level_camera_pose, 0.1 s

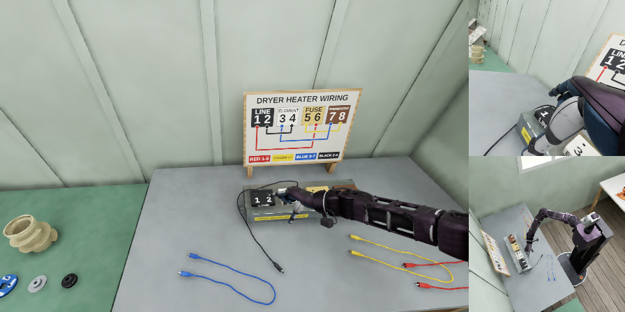R 144 564 378, -53 85 1, -58 -38 72, 61, tips 12 -11 103, 13 89 104, 5 36 62, -8 34 55, -18 32 50. Base. Head -3 42. Camera 1538, 0 67 74, 100 0 0
R536641345447585501442462572061t500500500i500500500m500500500r500500500l500500500 B500500500 E500500

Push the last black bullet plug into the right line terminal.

R544644338451586490437472572061t500501500r500500499l500500499
